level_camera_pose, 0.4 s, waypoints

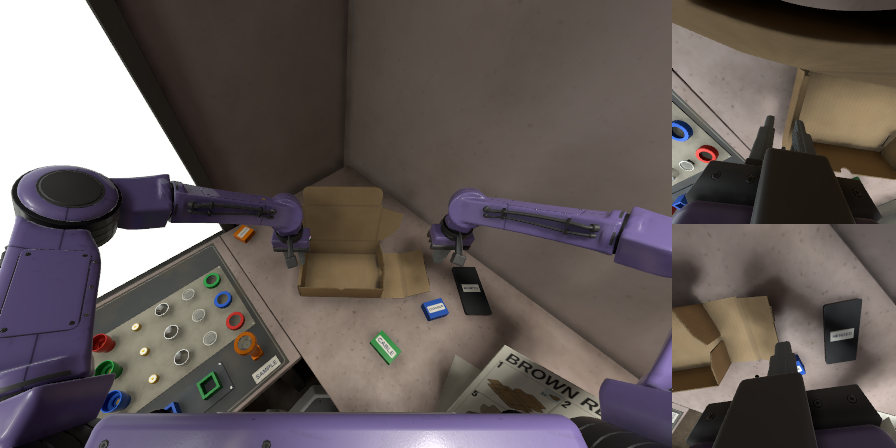R 288 617 365, 0 100 0, 100 0 -2, 0. L -117 644 375, 0 100 0, 100 0 -3, 28. Base. Head 0 52. Camera 734, 0 79 62, 100 0 0
R572654341500600500600500498000 L471661344500600500600500497028 B500500500 E500500

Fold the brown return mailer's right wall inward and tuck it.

R570661342488599500599512498023 L471664344500600500600500498028
